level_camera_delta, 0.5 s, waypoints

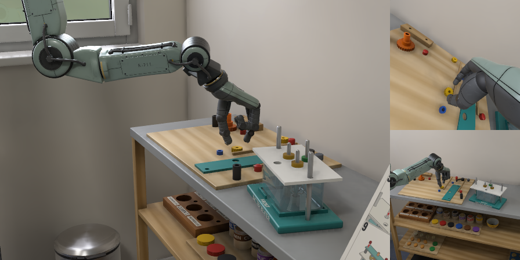R 109 427 1395, 0 100 0, 95 0 32, 18, tips 20 30 148, 20 83 150, 8 52 89, -13 49 80. Camera 477, 0 28 96, 100 1 0

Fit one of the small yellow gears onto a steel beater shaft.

R500522500500501500499t501500500i500500500m500500500r500500500
